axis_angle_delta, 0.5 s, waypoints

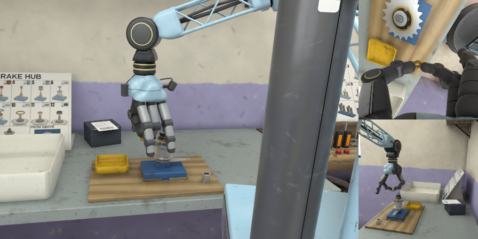R 532 432 157, 0 -1 -100, -79 -61 0, 9, tips 0 -18 158, 30 94 177, 0 15 160, -30 94 176. Camera -309 280 453, 96 6 -27, 8 -100 4

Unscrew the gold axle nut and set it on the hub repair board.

position: -4.6 2.9 -9.7; rotation: 0.00 0.01 -1.00 21.0; gripper: 0.0; thumb: 0.0 0.7 -0.5; index: 0.0 0.0 0.0; middle: 0.0 -0.9 -0.5; ring: 0.0 0.0 0.0
